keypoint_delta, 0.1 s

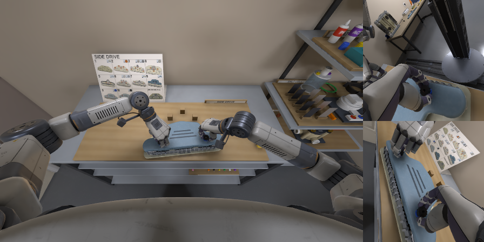R 119 570 310, 0 100 -1, -74 1 67, 20, tips 12 28 124, 24 62 126, 6 64 125, -10 40 59, -21 40 54. L -100 570 286, 0 100 0, -74 0 67, 20, tips 19 -28 124, 25 -63 125, 7 -64 125, -10 -40 59, -21 -40 54. Base. Head 0 54. Camera 675, 0 81 58, 100 0 0

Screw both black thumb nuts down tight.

R500500499479500505522500499t505518495i499490497m500490496r500501499l500501498 L501499501521500497479500503t498484495i498508497m500509497r500499498l500499499 B500500500 E499500
